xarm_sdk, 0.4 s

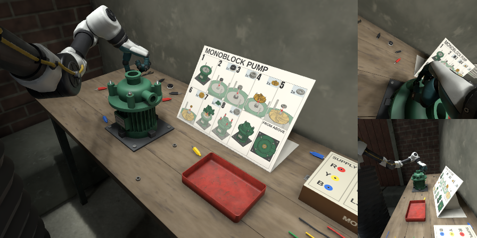R 584 -377 191, -8 2 -100, 37 -93 -5, 4, tips 17 33 107, 18 60 108, 6 44 74, -10 40 66, -21 39 59. Base. Camera -301 -446 592, 82 -7 -57, -10 -100 -1
arm.set_servo_cartesian([584.1, -377.3, 191.2, -177.2, 4.1, 21.9])
arm.set_gripper_position(36)
arm.move_thumb(16.8, 32.6, 106.8)
arm.move_index(18.1, 59.5, 108.0)
arm.move_middle(6.0, 43.7, 73.9)
arm.move_ring(-9.7, 40.3, 65.8)
arm.move_little(-21.1, 39.3, 59.4)
base.move(0.0, 0.0, 0.0)

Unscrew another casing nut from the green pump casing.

arm.set_servo_cartesian([584.3, -378.3, 191.7, -176.6, 3.8, 33.2])
arm.set_gripper_position(1)
arm.move_thumb(18.2, 37.3, 104.1)
arm.move_index(19.3, 54.3, 105.3)
arm.move_middle(6.0, 43.6, 69.5)
arm.move_ring(-9.7, 40.3, 61.6)
arm.move_little(-21.3, 39.3, 55.2)
base.move(0.2, 0.0, 0.0)
